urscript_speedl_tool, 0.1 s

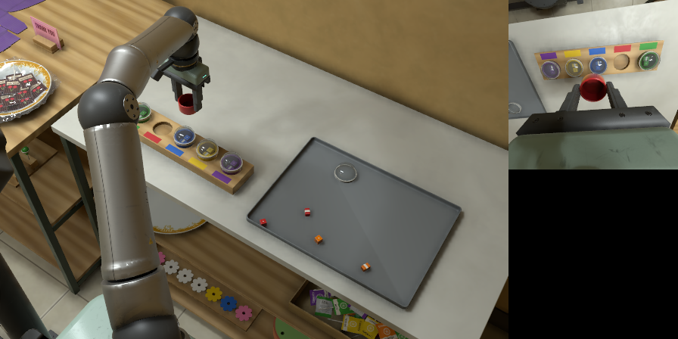R -152 1009 1048, 0 100 0, -81 0 58, 49. Base. Camera 1181, 1 77 64, 100 -1 0

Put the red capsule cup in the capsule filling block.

speedl(in_tool([0.021, 0.203, 0.110, 0.00, 0.00, 0.00]), a=5)
rq_move(156)
set_base([0.000, 0.000, 0.00])
